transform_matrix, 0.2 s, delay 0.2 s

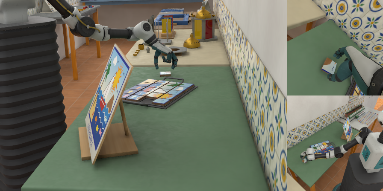R 605 -342 845, 0 0 -100, 76 -65 0, 65, tips 15 7 124, 24 87 125, 6 87 125, -10 40 66, -21 39 60. Base. Camera -714 -1850 1341, 58 75 -31, 78 -62 -4
matrix: 0.647 0.762 -0.004 0.605 0.762 -0.647 -0.001 -0.342 -0.003 -0.003 -1.000 0.845; gripper: 0.065; thumb: 0.015 0.007 0.124; index: 0.024 0.087 0.125; middle: 0.006 0.087 0.125; ring: -0.010 0.040 0.066; little: -0.021 0.039 0.060
base: 0.000 0.000 0.000

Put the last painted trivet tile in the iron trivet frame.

matrix: 0.647 0.762 -0.001 0.604 0.762 -0.647 0.007 -0.343 0.005 -0.005 -1.000 0.821; middle: 0.006 0.086 0.125; little: -0.021 0.039 0.059
